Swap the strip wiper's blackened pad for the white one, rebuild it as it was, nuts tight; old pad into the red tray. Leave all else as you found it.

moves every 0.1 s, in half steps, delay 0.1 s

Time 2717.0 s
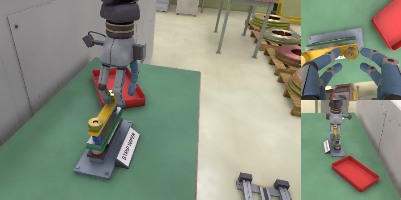C533 R487576373500600500550500587041t519472647i518528647m482528646r482472647e540455321

R487500489498616500500
R483502492498616498500
R483500496500616498500
R482500498500616500500
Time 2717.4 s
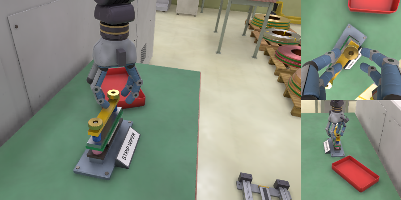C533 R484576371500600500597500524041t519472647i518528647m482528646r482472647e538455321

R484498502500616500500
R484500504498608500500
R490500503498572500500
hold
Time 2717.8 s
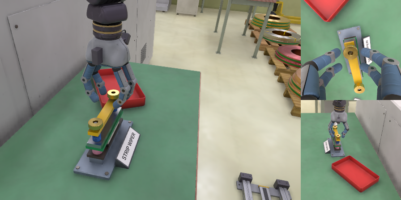C533 R481576372500600500586500449041t519472647i518528647m482528646r482472647e537456322

hold
hold
Rt500505500i500496500m500497500r500504500
Rt500506500i500494500m500493500r500505500
Rt500506500m500496501r500505500
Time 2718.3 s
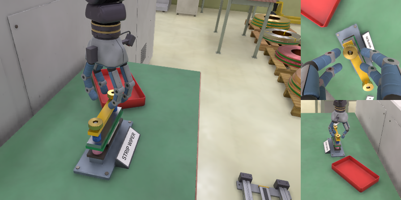C533 R481576372500600500583500445037t519474647i518527647m482527646r482474647e537456322

Rt500506500i500494500m500496500r500505500
Ri500494500m500495500r500505500
Rt500503499i500497499m500496499r500503499
Rt500507497i500491497m500491497r500508497
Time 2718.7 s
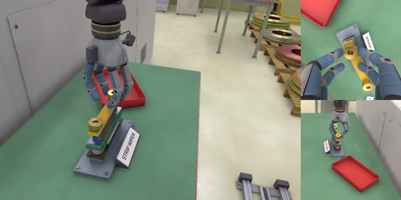C533 R481576372500600500583500445027t519479647i518522647m482522647r482479647e537456322

Rt500511495i500485494m500487495r500513495
R500500500500496500500t500513495i500484494m500487495r500513495
R502500500500486500500t500513495i500483494m500489496r500510496
R504500500502470500500m500494498r500505498
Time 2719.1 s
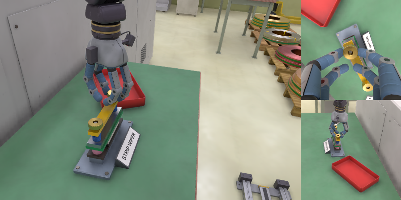C533 R481576372500600500585500447024t519480646i518520646m482508642r482492642e537456322

R508500497502450500500m500497500
R512498497500426500500r500502500
R516498498500402500500
R516500500502388500500
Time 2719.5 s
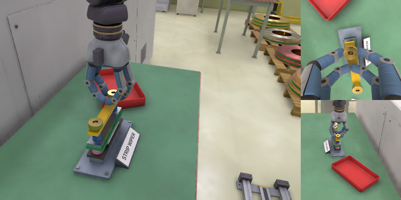C533 R483576371500600500599500484024t520480646i518520646m482506642r482493642e538455321

R516500502502382500500
R517498506500380500500t499509498i500487496m500502501r500499501
R513498511500380502500m500502500r500499500
R513500511500380500500
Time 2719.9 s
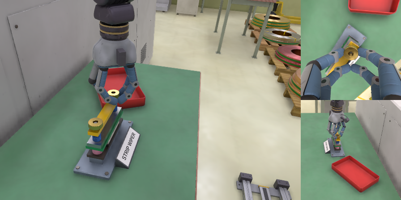C533 R486576372500600500579500561024t519480646i518521647m482507643r482492643e540455321

R508500515502382500500t499507498i501489497m500503501r500497501
R506500517502380500500t499506498i501490497m500504502r500496502
R502500518500380502500t499503499i501494498m500508503r500492503
R498500518500380500500i501494498m500506502r500494502
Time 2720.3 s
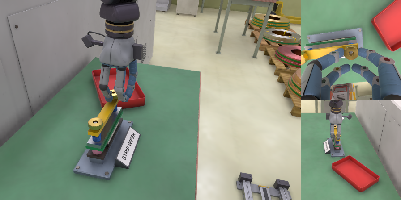C533 R488576375500600501519499598025t519480647i518521647m482510643r482490643e540455322

R498500516500382500500i501494498
R492500515502382500500i501493498
R489500513502382500500
R485500510502380500500i501493498
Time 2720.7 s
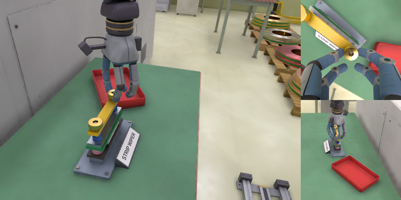C533 R487576379500600500432500574025t519480647i518521647m482515645r482484645e539456325

R485500508500382500500t500505499i501492498m500499500r500501500
R483500506500382500500t500506498i501491497m500498499r500502499
R482500502500382500500t500505498i501493497m500499499r500501499
R482500498502380502500i501493498
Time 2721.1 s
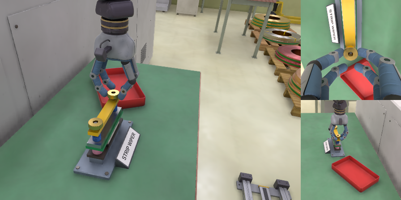C533 R483576380500600500400500500024t519480647i518520646m482514645r482485645e537458326

R483500496502382502500t499507498i501493498m500499500r500501500
R485500490502382500500i501493498
R485500490502382500500t499508497i501491497m500497499r500503499
R490500483500380500500t499507498i501492498m500499500r500501500
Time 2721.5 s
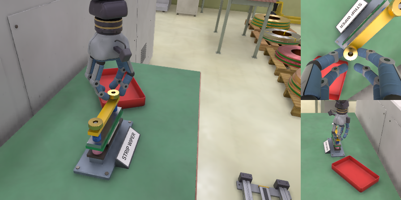C533 R480576379500600500432500426025t519479647i518520646m482513645r482486645e535458325

R492498483500382502500i501492498
R496498482500382500500t500509497i501490497m500498499r500502499
R500500482502382500500t500510497i501489497m500497499r500503499
R500500484500394500500t500511496i501488496m500496498r500504498
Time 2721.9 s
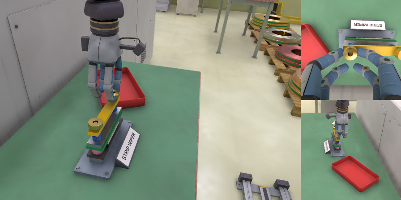C533 R479576376500600500508500400024t519479647i518520646m482512644r482488644e535458323

R505500487500416500500t499507498i501493498m500502501r500498501
R503500492500444500500i501492498m500502501r500498501
R501500494500472502500t499508498i501490497m500502501r500498501
Rt500505498i501494498m500503501r500497501
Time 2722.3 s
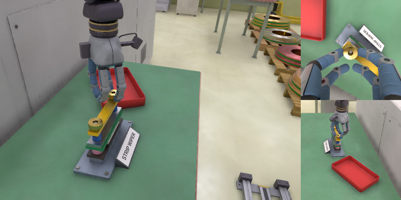C533 R480576373500600500557500418025t519479647i518520646m482512644r482488644e536457322

R500500500500500500500t500506498i501494498
R500500500i501493498m500501500r500499500
Rt499509497i501491497m500498499r500502499
R500500500500504500500t500504499i501495499m500499500r500501500
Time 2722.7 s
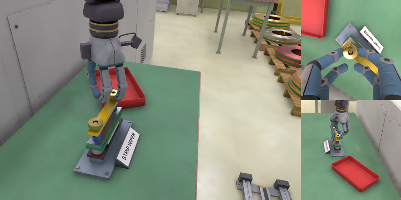C533 R480576373500600500558500419025t519479647i518520646m482513645r482486644e536457322

R500500500500510500500t500499500i500500501
R498500502500520500500i500501500m500502501r500498501
R496500504500534500500t500499500m500502500r500498500
R497500508500558500500i500501499m500503500r500497500
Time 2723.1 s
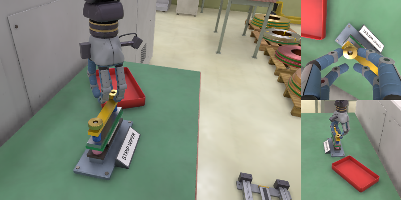C533 R479576373500600500552500415027t519477647i518521647m482513645r482487645e536457322

R498500514498588500500t500499500i500502500
R500500516498608500500t500495500i500505500m500506501r500494501
R500500518498616500500t500493499i500507500m500511501r500490501
R504500518500616500500t500496499i500505500m500511501r500490501
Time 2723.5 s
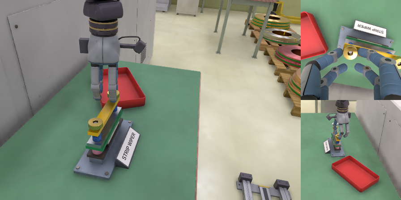C533 R479576376500600500489500401034t519474647i518524647m482517645r482482645e535458324

R508502517500616500500m500508501r500492501
R512500513498616500500m500505501
R513500511498618500500r500497501
R515500508498618498500
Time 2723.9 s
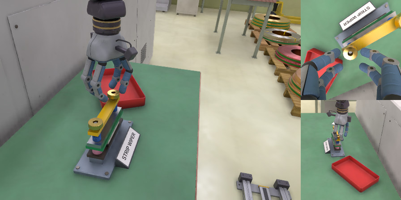C533 R481576379499600500420500440040t519472646i518528646m482527646r482473646e536458326

R517500504500616498500
R518500502500616500500
R518500498500616500500
R518500496498618500500
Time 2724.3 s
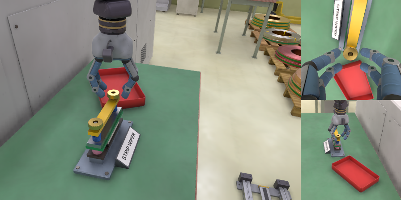C533 R484576380500600500400500507040t519472646i518528646m482528647r482472647e537458325

R515500490498616500500
R513500488498616500500
R508500485500616500500
R507500487500592500500
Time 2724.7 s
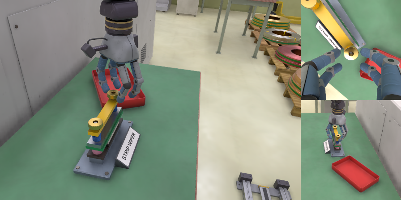C533 R487576378500600500445500584040t519472646i518528646m482528647r482472647e540456324

R503500494500550500500
hold
hold
hold
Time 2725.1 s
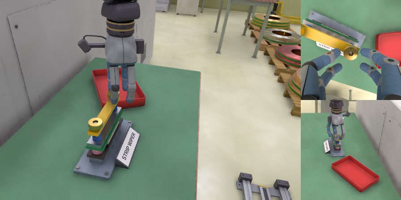C533 R488576377500600500474500597040t519472646i518528646m482528647r482472647e540455323

Rt500503500i500497500m500497500r500504500
Rt500506500i500495500m500495500r500505500
Rt500509500r500505500
Rt500504500i500495500m500495500r500505500
Rt500504500i500495500m500495500r500505500
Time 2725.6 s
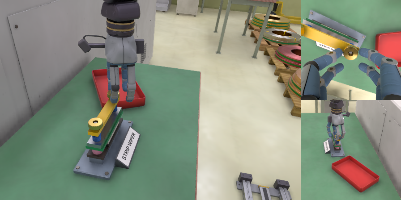C533 R488576377500600500474500597029t519478646i518524646m482524647r482477647e540455323

Rt500499500i500495500m500495500r500505500
Rt500503499i500496499m500497499r500504499
Rt500507498i500490497m500492497r500508497
Rt500512496i500485494m500487494r500513494
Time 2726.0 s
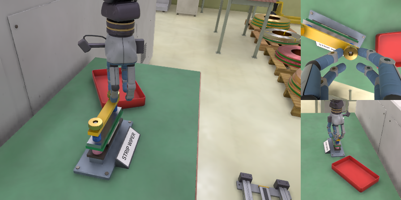C533 R488576377500600500474500597027t519478646i518521647m482519646r482481646e540455323

Ri500484494m500488495r500512495
R500500500500494500500t499513496i500483494m500490497r500509497
R500500502500486500500m500495499
R498500504500468500500m500497500
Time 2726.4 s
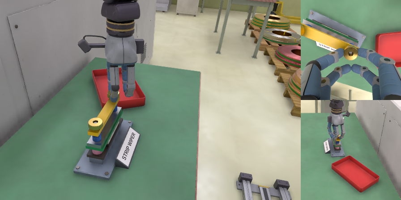C533 R487576377500600500472500596024t519480646i518521646m482507642r482493642e540456323

R497500506500450500500t500512496
R495500509500428500500t500510497i500485495m500499500r500501500
R493500513500410500500t500509497i500487496m500501501r500499501
R491500511502398500500t499508497i500488496m500503501r500498501
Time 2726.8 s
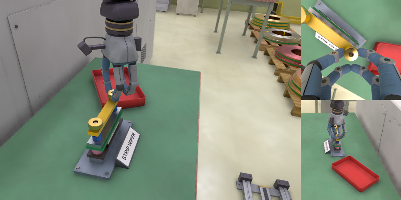C533 R487576378500600500444500583024t519481646i518521646m482507642r482493642e539456324

R487500508502394500500t499507498i500490497m500504501r500497501
R485500508502392500500t499506498i500491497m500505501r500496501
R485500506500394500500i500492498r500496501
R484500500500394500500
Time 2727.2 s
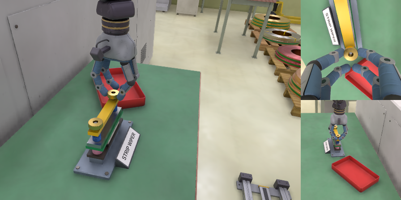C533 R484576380500600500401500516025t519480647i518521646m482511644r482490643e537458326

R484498500502394502500t499509497i500489496m500498499r500502499
R484500498502394502500t499511496i500487495m500495498r500505498
R485500492502394500500t499508498i500489497m500498500r500502500
R485500492502394500500t499509497i500489497m500498500r500502500
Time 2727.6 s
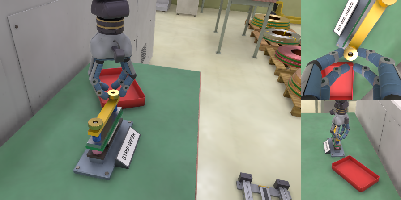C533 R481576379500600500416500445024t519480647i518520646m482510643r482491643e536458325

R488500487500394500500t499508498i500491498m500501501r500498501
R490500487500394502500t499509497i500490497r500499500
R492500485500394502500i500491497
R498500482500394500500t499508497i500492497m500502500r500498500
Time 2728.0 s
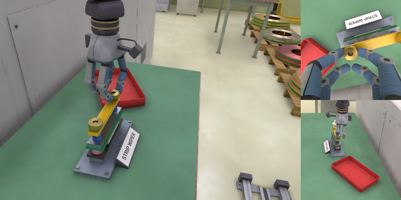C533 R479576377500600500475500403025t519480647i518520646m482510643r482490643e535458324

R500500482502394500500i500492498m500502501r500498501
R500500484502402500500t499507498i500493498m500502501r500498501
R505498487500420500500t500509497i500490497m500499500r500501500
R503500492500446500500t500511496i500488496m500497498r500503498
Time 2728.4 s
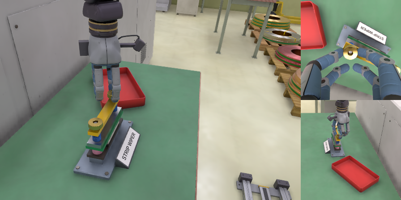C533 R479576374500600501543500410025t518479647i518521647m482512644r482489644e536457322

hold
R502500498500492500500t500510497i500490497r500502500
Rt499510496i500489496m500499500r500501500
Rt499512496i500487496m500498500r500502500
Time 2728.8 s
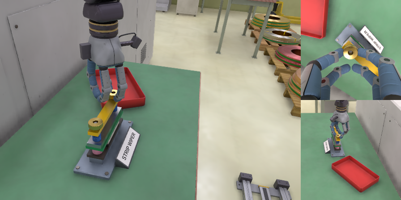C533 R480576373500600500558500419024t519480647i518520646m482509642r482491643e536457322

Rt499511496
R500500500500504500500t500506499i500494499m500499500r500501500
R500500500500510500500t501500500i500501500m500501500r500499500
R498500502500522500500t500499500m500502500r500498500
R496500504500536500500i500501500
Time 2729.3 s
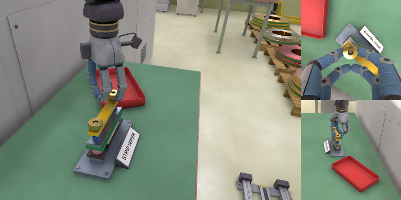C533 R480576373500600500555500416026t519478647i518521647m482508643r482492643e536457322

R497500508498560500500t500500499i500501500m500502500r500498501
R498500514498588500500t500499500i500501500m500502500r500498501
R500500516498606500500t500496500i500505500m500506501r500494501
R500500518500614500500t500493500i500507500m500513503r500486502
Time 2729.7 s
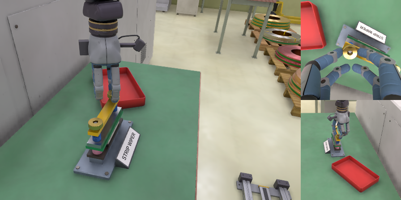C533 R479576375500600500519500402029t519477647i518522647m482510643r482490643e535457323

R504500518500616500500m500514503r500485502
R508502515498616498500t499498499i500503500m500512502r500488502
R512500513498616500500m500508502r500493502
R514500513500616500500r500496501
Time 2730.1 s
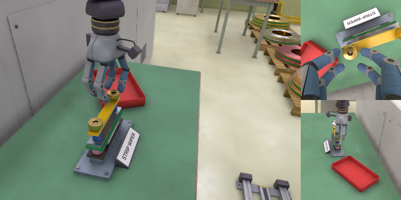C533 R480576379500600500435500424041t519471647i518528647m482524646r482475646e536458325

R515498508500616500500
R517502504498616498500m500501500
R518500502498616500500r500499500
R518500500500616500500
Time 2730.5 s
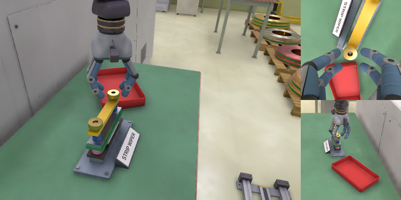C533 R483576380500600500400500496040t518472646i518528647m482527647r482473646e537458326

R517500494500616500500
R515502490498616500500
R513500488498616500500
R509500487498616500500
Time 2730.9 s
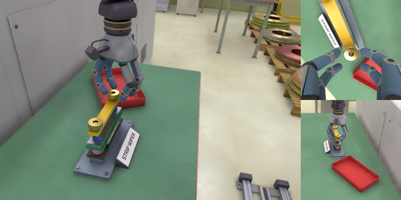C533 R486576379500600500422500562040t518472646i518528647m482528647r482472646e539457325

R506500483498616498500
R504500483500616498500
R500500484500616500500
R498500482500616500500
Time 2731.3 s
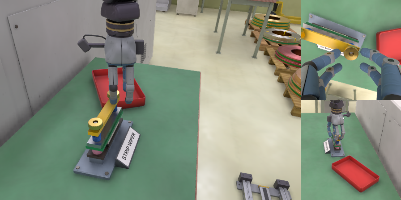C533 R488576376500600500491500600040t518472646i518528647m482528647r482472646e540455323

R494500483498616500500
R490500485498616500500
R486500487498616500500
R485500490500616500500
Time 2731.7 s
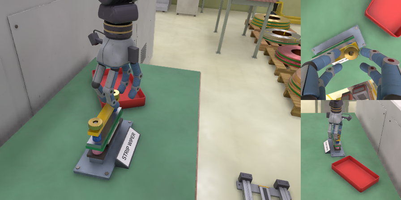C533 R486576372500600500574500568040t518472646i518528647m482528647r482472646e540455321

R483500494500616500500
R484500498498616500500
R482500500498616500500
R482500504498616498500
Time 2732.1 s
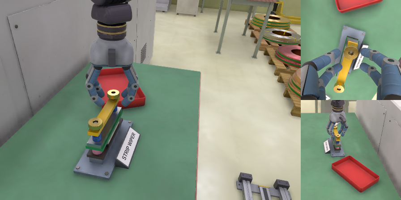C533 R483576371499600500600501493040t518472646i518528647m482528647r482472646e538455321

R486500504500592498500
R494502503500548500500
hold
hold
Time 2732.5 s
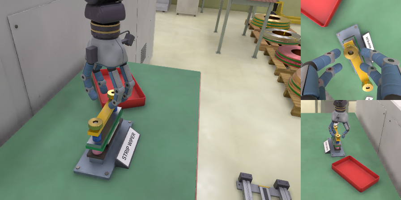C533 R481576372500600500583500445040t518472646i518528647m482528647r482472646e537456321

R500500500500500500500
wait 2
Rt500502500i500496500m500497500r500503500
Rt500506500i500495500m500495500r500507500
Rt500509500i500495500r500505500
Rt500504500i500495500m500495500r500505500
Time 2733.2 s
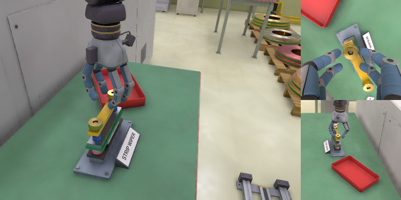C533 R481576372500600500583500445033t518475646i518525647m482525647r482476646e537456321

Rt500504500i500495500m500495500r500505500
Rt500499500i500495500m500495500
Rt500504499i500494498m500495498r500505498
Rt500508497i500489495m500490496r500509496
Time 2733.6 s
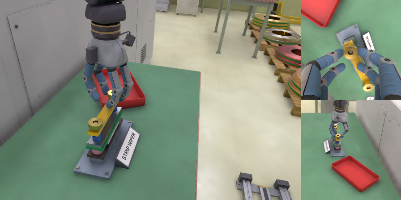C533 R481576372500600500583500445027t518478646i518521647m482519646r482481646e537456321

Rt500512496i500484494m500487495r500513495
hold
R500498500500494500500t500512497i500484495m500493498r500508498
R502498500500486500500t500512496
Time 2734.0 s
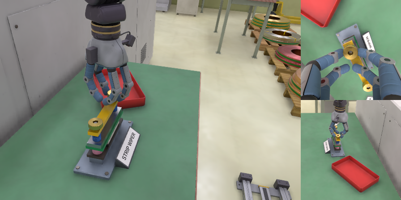C533 R481577372500600500583500445024t518480646i518520646m482507642r482493642e537456322

R506498497500470500500i500483494
R508500497500450500500r500502499
R512500497500426500500t500511497i500485495m500499500r500501500
R516500498502402500500t500510497r500500499
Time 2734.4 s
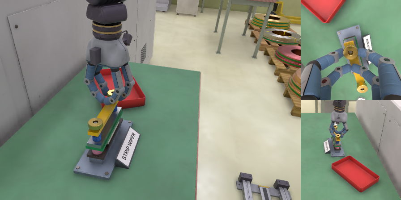C533 R482576372500600500595500468024t519480646i518520646m482507642r482494642e538456321

R518498500502388500500i500486495m500499500r500499500
R517498504502382500500t500510497i500487496m500501500r500499500
R515500508500380500500t499509497i500489496m500502500r500498501
R513500511500380500500t499508497m500503501r500498501
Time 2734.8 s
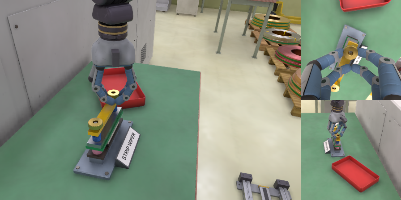C533 R485576372500600500590500544025t519480647i518521647m482508642r482492642e539455321

R512500513500382500500i500489496r500497501
R510500515502382502500t499507498i501490497m500502501
R506500517502380502500t499508497i501487496m500499500r500501500
R502500518502380500500t500510497i501485495m500497499r500503499
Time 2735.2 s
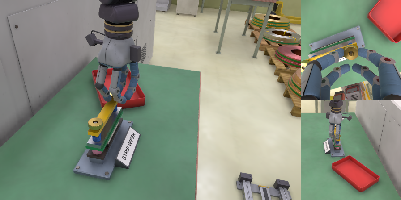C533 R488576374500600500529500596025t519480646i518521646m482510643r482490643e540455322

R498500518500380500500t500510496i501484494m500496498r500504498
R498500516500382500500i501485495r500503499
R492500515502382500500t499509497i501487496m500501500r500500501
R489498513502380500500t499508497i501488496r500499501
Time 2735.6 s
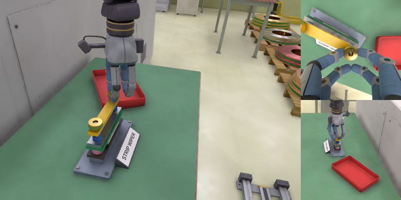C533 R487576378499600500449500586024t520481646i518520646m482507642r482493642e539456324

R487500512502380500500i501487496
R485500510500380500500i501487496
R485500508502380500500i501488496
R482500502502382500500i502489497m500501501r500499500
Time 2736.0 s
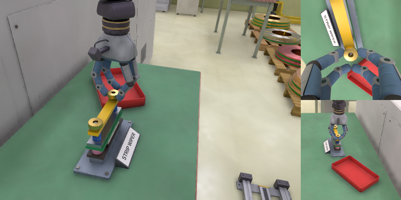C533 R484576380500600500402500520024t519480646i518520646m482509642r482492643e537458326

R482498498502382500500i502489497
R481500494500382500500t499509497i502487496m500499500r500500499
R485500490500380500500t499510497i502486495m500498499r500502499
R485500490500380502500t499511496i502485495m500497498r500503499
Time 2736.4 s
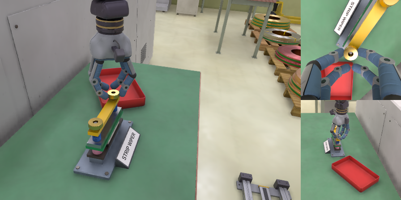C533 R481576379500600500413500451024t519480646i518520646m482509643r482491643e536458326

R488500485500380502500i502486495m500498499
R490498483502382502500i502486496r500501500
R494500481502382500500i502487495
R502500480502382500500t499511496i503487495
